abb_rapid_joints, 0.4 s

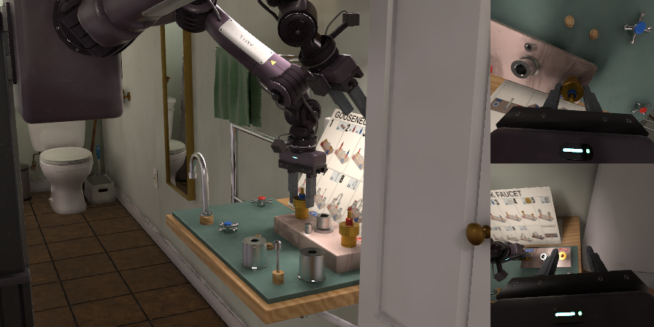R joints 130 67 -123 126 -60 -17 -39, 532 -257 348, 63 4 -77, 5 -100 0, 53. L joints 97 -9 -144 59 -42 31 -173, 568 7 96, 0 0 -100, -31 95 0, 41. Torso joints 881. Base. Camera -127 -1214 522, 40 89 -23, 91 -41 -1
T_ROB_R: MoveAbsJ [129.9,66.9,-123.5,125.6,-60.3,-17.3,-38.8], vmax, fine, tool0;
T_ROB_R: g_MoveTo 53.2;
T_ROB_L: MoveAbsJ [97.1,-9.0,-143.5,59.4,-41.8,30.8,-173.0], vmax, fine, tool0;
T_ROB_L: g_MoveTo 41.1;
Set_torso [881.3];
Set_base [0.0,0.0,0.0];

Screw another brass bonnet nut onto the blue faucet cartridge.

T_ROB_R: MoveAbsJ [129.9,67.0,-123.5,125.6,-60.3,-17.3,-38.9], vmax, fine, tool0;
T_ROB_L: MoveAbsJ [97.0,-9.0,-143.5,59.4,-41.9,30.8,-172.9], vmax, fine, tool0;
T_ROB_L: g_MoveTo 51.1;
Set_base [0.0,-0.1,0.0];
